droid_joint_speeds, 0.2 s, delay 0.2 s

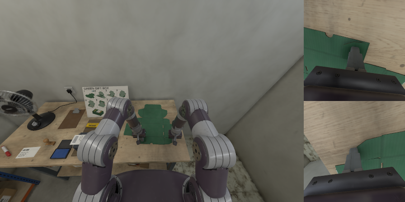R joints -4 34 42 91 -2 14 6, 404 -169 15, -1 -1 -100, 2 100 -1, 0. L joints -11 38 36 94 43 15 -32, 407 82 19, 0 -18 -98, 2 98 -18, 0. Torso joints 834. Base. Camera 23 -1 815, 73 1 -69, 1 -100 0

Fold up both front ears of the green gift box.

[-0.18, -0.22, -0.09, 0.12, 0.00, 0.19, 0.18, 1.00, 0.00, 0.00, 0.00, 0.00, 0.00, 0.00, 0.00, 1.00, 0.000, 0.000, 0.000, 0.00]
